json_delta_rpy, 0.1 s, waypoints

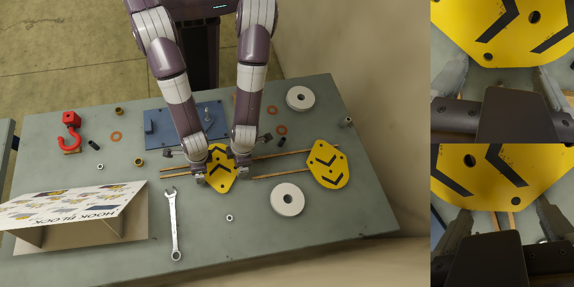R 558 -70 21, -1 -1 -100, 100 -1 -1, 94. L 559 70 21, 1 1 -100, -100 0 -1, 94. Base. Camera 818 -53 816, -39 6 -92, 17 99 0

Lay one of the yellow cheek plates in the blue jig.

{"right": {"position": {"x": 0.2, "y": 4.9, "z": -0.2}, "rotation": {"roll": 0.5, "pitch": 0.1, "yaw": 0.2}}, "left": {"position": {"x": -0.5, "y": -4.4, "z": -0.2}, "rotation": {"roll": -0.5, "pitch": -0.1, "yaw": 0.1}}, "base": {"forward": -0.1, "left": 0.1, "turn_left": 0.0}}
